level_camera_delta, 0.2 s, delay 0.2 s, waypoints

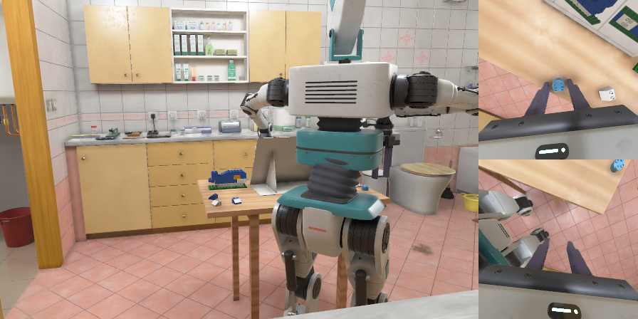R 553 330 1314, 0 100 0, 93 0 37, 46. L 141 456 1877, 0 100 0, -67 0 -75, 46. Base. Camera 475, 0 19 98, 100 1 0

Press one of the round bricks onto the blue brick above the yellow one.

R500501500500501500500 L500500500500499501460 B500500500
